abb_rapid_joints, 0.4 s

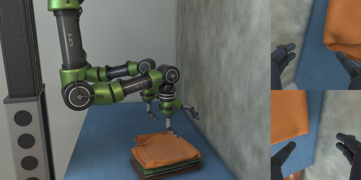R joints -8 -5 107 -1 -104 0, 508 -168 1002, 61 6 -79, 78 12 62, 90, tips 0 -54 146, 12 53 147, -12 53 147. L joints -29 -2 104 2 -103 37, 485 48 1002, 61 6 -79, -78 -12 -61, 90, tips 0 54 146, 12 -53 147, -12 -53 147. Torso joints 823. Base. Camera 101 -1098 1408, 20 95 -24, 98 -22 -3
T_ROB_R: MoveAbsJ [-7.8,-5.0,107.0,-1.4,-103.9,-0.1], vmax, fine, tool0;
T_ROB_R: g_MoveTo 89.6;
T_ROB_R: Set_thumb [0.0,-54.0,145.7];
T_ROB_R: Set_index [11.5,52.5,146.7];
T_ROB_R: Set_middle [-11.5,52.9,146.8];
T_ROB_L: MoveAbsJ [-28.9,-1.9,103.8,2.3,-102.7,36.9], vmax, fine, tool0;
T_ROB_L: g_MoveTo 89.6;
T_ROB_L: Set_thumb [0.0,53.9,145.8];
T_ROB_L: Set_index [11.5,-52.5,146.8];
T_ROB_L: Set_middle [-11.5,-52.9,146.6];
Set_torso [822.6];
Set_base [0.0,0.0,0.0];

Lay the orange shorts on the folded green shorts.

T_ROB_R: MoveAbsJ [-7.9,-6.8,109.1,-1.5,-103.7,0.0], vmax, fine, tool0;
T_ROB_R: g_MoveTo 99.9;
T_ROB_R: Set_thumb [0.0,-59.0,145.8];
T_ROB_R: Set_index [11.5,58.5,146.7];
T_ROB_R: Set_middle [-11.5,57.9,146.8];
T_ROB_L: MoveAbsJ [-30.0,-3.3,105.6,2.1,-102.7,37.9], vmax, fine, tool0;
T_ROB_L: g_MoveTo 99.3;
T_ROB_L: Set_thumb [0.0,58.9,145.8];
T_ROB_L: Set_index [11.5,-57.5,146.8];
T_ROB_L: Set_middle [-11.5,-58.0,146.7];
